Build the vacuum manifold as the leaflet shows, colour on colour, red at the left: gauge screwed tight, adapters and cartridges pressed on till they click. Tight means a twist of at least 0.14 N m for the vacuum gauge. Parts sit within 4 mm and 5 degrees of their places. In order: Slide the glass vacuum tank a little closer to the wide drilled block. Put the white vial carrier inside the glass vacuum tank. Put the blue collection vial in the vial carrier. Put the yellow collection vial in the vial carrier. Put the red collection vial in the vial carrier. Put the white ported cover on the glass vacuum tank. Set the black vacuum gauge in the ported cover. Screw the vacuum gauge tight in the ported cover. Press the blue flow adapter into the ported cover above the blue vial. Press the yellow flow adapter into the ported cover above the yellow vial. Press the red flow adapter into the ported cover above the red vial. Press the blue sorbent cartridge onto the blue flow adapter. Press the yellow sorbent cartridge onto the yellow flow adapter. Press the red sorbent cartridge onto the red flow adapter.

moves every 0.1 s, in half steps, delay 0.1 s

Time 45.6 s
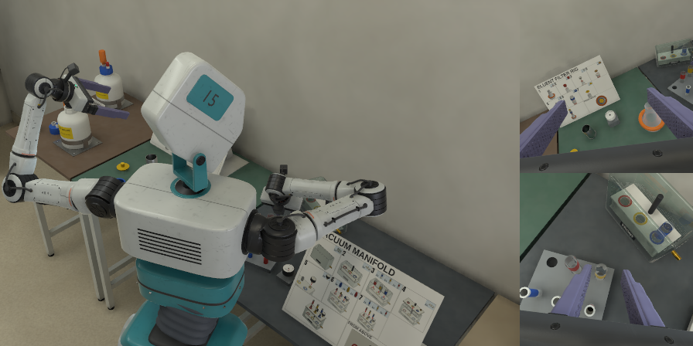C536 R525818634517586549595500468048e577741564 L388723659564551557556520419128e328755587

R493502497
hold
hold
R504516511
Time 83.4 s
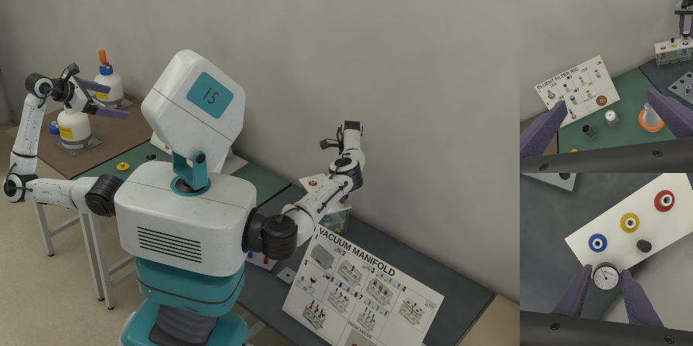C536 R574810654500600500520500598046e561734581 L388723659564551557556520419128e328755587

R500500500500394500500
R501500498500394500500
R500500500500392500500
R500500500500400500484
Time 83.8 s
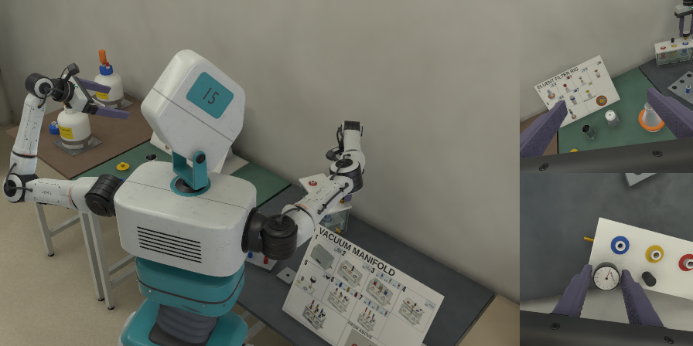C536 R575810654500600500443500582046e561735580 L388723659564551557556520419128e328755587

R500500500500434500500
R500500500500478500500
R500500500500538500500
R498500499500586500500
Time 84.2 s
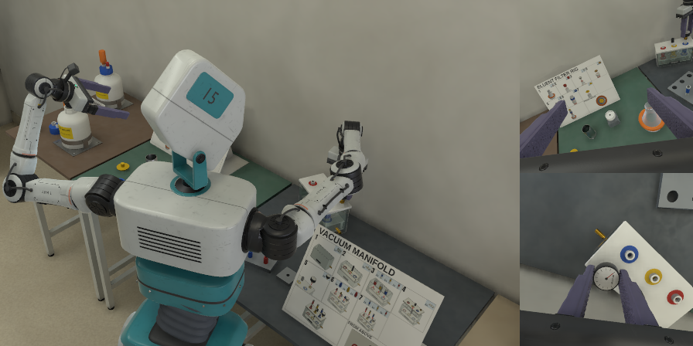C536 R574810654500600500418500558039e561735580 L388723659564551557556520419128e328755587

R500500500500606500500e497490503
R500500500500610500500
R500500500500612500500
R500500500499610502500
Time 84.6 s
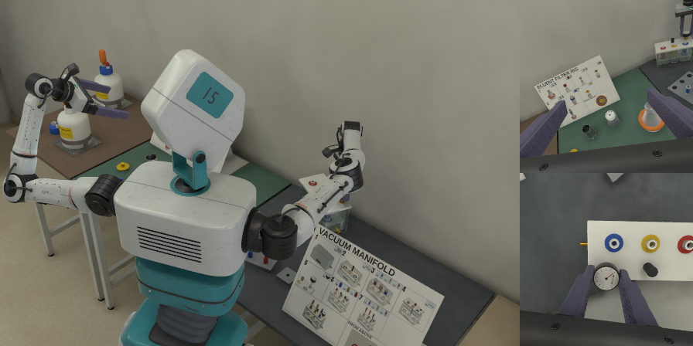C536 R574810654500600500483500599038e561734580 L388723659564551557556520419128e329755587

R500500500499610502500
R500500500498610499500
R498500499498610499500
R498500499500612500500
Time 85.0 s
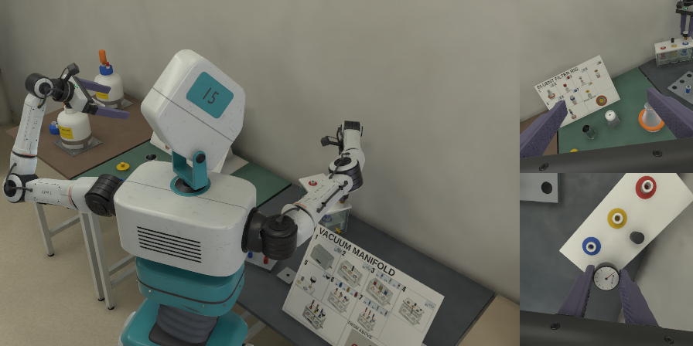C536 R574810654500600500561500579038e561734581 L388723659564551557556520419128e329755587

R500500500499612502500
R500500500499602502514
R500500500500560500508
R500500500500508500500
